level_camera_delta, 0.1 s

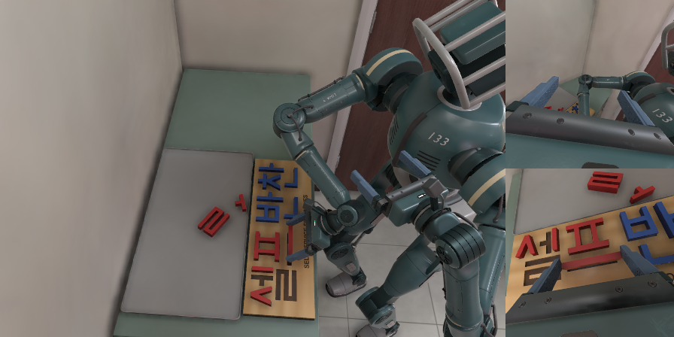R 131 1088 663, -69 72 4, 6 0 100, 107. L 268 656 568, -45 7 89, 89 0 45, 110. Base. Camera 1946, 2 76 65, 100 -2 0

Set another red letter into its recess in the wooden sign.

R502502499500500499490 L500500500 B500500500
